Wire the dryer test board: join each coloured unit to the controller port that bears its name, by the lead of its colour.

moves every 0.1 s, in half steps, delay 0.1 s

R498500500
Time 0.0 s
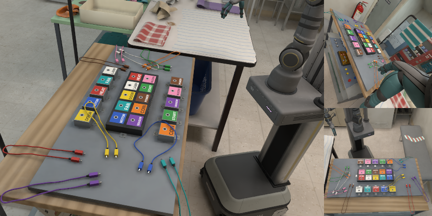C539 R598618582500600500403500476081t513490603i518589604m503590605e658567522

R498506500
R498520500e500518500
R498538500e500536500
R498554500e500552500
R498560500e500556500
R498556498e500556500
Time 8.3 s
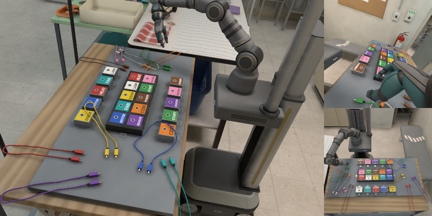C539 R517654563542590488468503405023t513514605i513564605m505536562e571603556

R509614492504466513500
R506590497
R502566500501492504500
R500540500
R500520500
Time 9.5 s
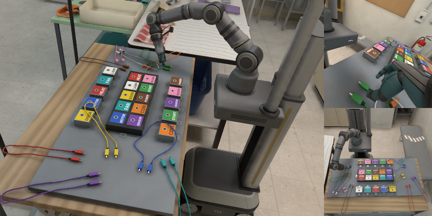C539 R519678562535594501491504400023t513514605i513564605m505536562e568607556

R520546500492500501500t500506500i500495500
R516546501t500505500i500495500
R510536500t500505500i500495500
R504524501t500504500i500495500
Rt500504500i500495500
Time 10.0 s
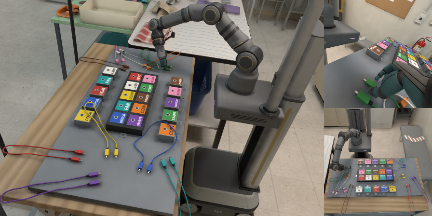C539 R522685562534594497491500400011t513523605i513556605m506536562e568608558

Rt499505500i500495500
R500500500t500505500i501495500
Rt500505500i501494500
Rt500504499i500496499
Rt501512495i502488495m500500498
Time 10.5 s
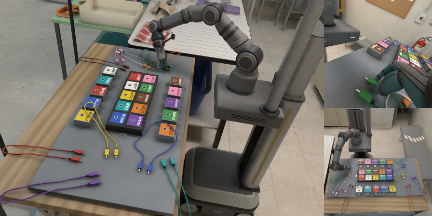C539 R522687562534594497491500400003t513528605i513551606m506536562e568609558

Rt502520492i503481492m500500497
Rt503521491i504480491
R503488495500506500500t502516494i503485494m500500497
R508466486500518500500t501512496i502488495
R518452475500536500500t501509497i502491496m500500497
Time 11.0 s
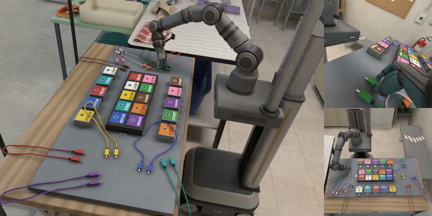C539 R522687561534594497490500400001t513529604i513549605m506537559e568608558

R526454461498556500500t501508498i501492497
R532468452498572500500t501507498i501493498m500500497
R533484447498582500500t500506498i500494498
R532500450500578500500t501505498i500495498
R527516459500568500500t501505499m500501499
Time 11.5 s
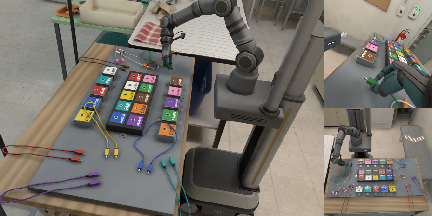C539 R526679553530594484455500411002t513529604i513550605m506537555e580595553

R521532470500548500500t501505499i501496499
R513544483500528500500t501504499m500500501
R503542495490512490500
R496532503473504472500
R493520507456500457500i500496499m500500501
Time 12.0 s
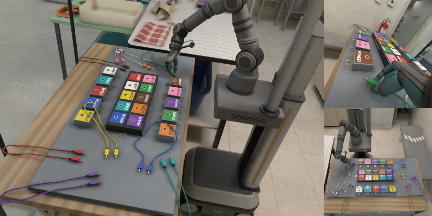C539 R530685547524594475428500430003t513528604i514550605m506537555e586590550

R493514507444500447500
R493510507444500447500
R495510507449500452500m500500501e439590545
R497510505459500461500
R498508502469500471500
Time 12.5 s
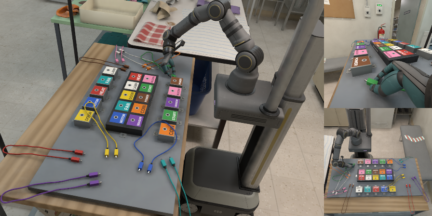C539 R530687548551568447428500431003t513528604i513550605m506537556e573605561

R500506502480500479500
hold
hold
hold
hold
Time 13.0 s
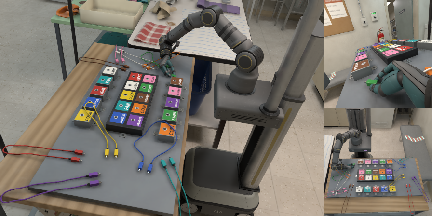C539 R530688548559551438428500431003t514528604i513550605m506537557e568614564

R497472496500500502500t500509497i502490496
R495440493503502506500t501518493i504481492
R484396480513506514500t502522491i504478490m500500498
R476368470526514522500
R468356455538520532500t504523490i500478489m500500498
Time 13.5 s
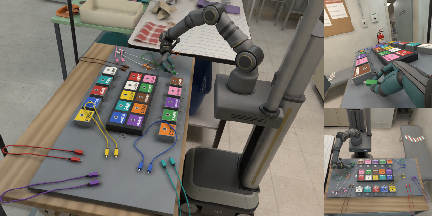C539 R529681547557554438427500432001t512530604i517549605m506537556e571608562

R464360445547524538500t506524489i503477488m500500498
R461382440554528541500t507525488
R461408438558530541500t507525489m500501498
R459440438560530540500
R459466440559530538500
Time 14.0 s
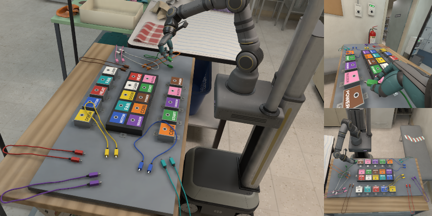C539 R521656537531583454417500445001t513529604i513549605m506537553e590586544

R459484440563528536500
R459494440563528534500
R462496444560526530500
R465496451553524527500
R468496459546520520500t502525488
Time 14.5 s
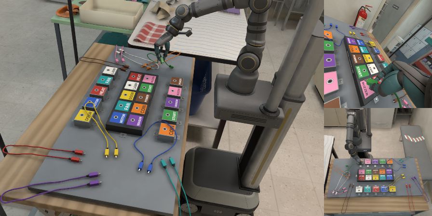C539 R512653526503600491407500462001t515529604i513549605m506538553e606580531

R473496464538516518500
R476498470531514513500
R479498473526512512500
R482500477526512510500
R482500479528512509500
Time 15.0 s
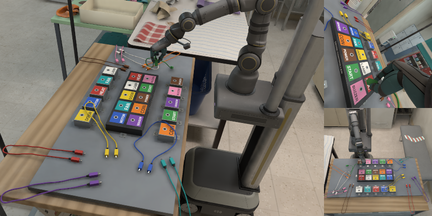C539 R507652519492598518404497473001t515530604i513549605m506538553e608580528

R479500475530512509500
R477500474534514508500t501525489
R470500467543516511500
R464504460551520513500
R457522451559524514500
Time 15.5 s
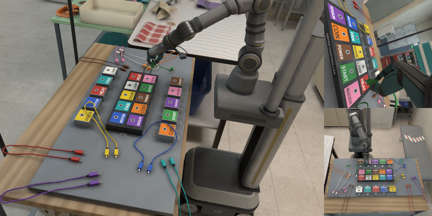C539 R503653514490591540402498481001t514529604i513549605m506538553e601581528

R457546449559524514500
R467572461544518510500
R482588479
R495582495
R500568500504500501500
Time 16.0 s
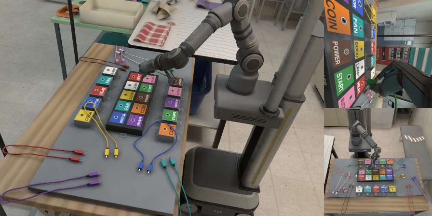C539 R496662506492572569400495493001t514529604i513549605m506538553e579590523

R500542502
R500522502
hold
hold
hold
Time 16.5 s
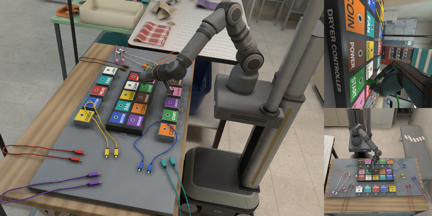C539 R496671506491570571400494493001t514529604i513549605m506538553e574594521

hold
hold
R501498504
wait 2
R499498504
Rt501525488
hold
R500498502
